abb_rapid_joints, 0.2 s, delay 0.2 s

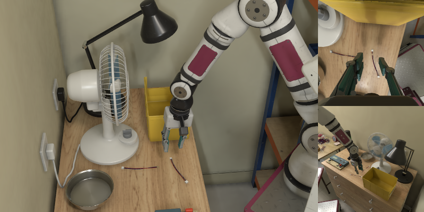R joints -10 29 6 125 -4 19 59, 724 124 86, 11 6 -99, -63 -77 -11, 40. Torso joints 363. Camera 80 949 1105, 50 -59 -63, -77 -64 -1
MoveAbsJ [-10.4,29.0,5.9,124.9,-4.3,19.2,58.7], vmax, fine, tool0;
g_MoveTo 40.3;
Set_torso [363.2];

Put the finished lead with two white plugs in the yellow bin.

MoveAbsJ [-12.1,36.7,3.9,117.6,-6.5,25.3,57.5], vmax, fine, tool0;
g_MoveTo 39.8;
